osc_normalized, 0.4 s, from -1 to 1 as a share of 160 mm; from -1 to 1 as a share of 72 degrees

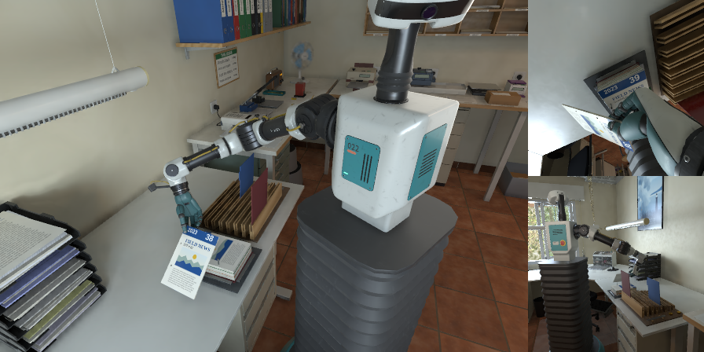R 320 -504 167, 39 82 -42, -44 -23 -87, 0, tips 16 39 124, 21 53 126, 4 51 124, -12 49 121, -28 49 109. Base. Camera 566 320 864, -51 -69 -51, -79 61 -4

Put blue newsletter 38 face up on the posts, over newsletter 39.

[-0.133, 0.354, 0.116, 0.154, -0.104, 0.176, 0.99, -0.003, 0.005, -0.006, 0.000, 0.000, 0.000, -0.006, 0.006, 0.003, 0.000, 0.000, 0.000, 0.000, 0.000, 0.000, 0.000, 0.000, 0.000]
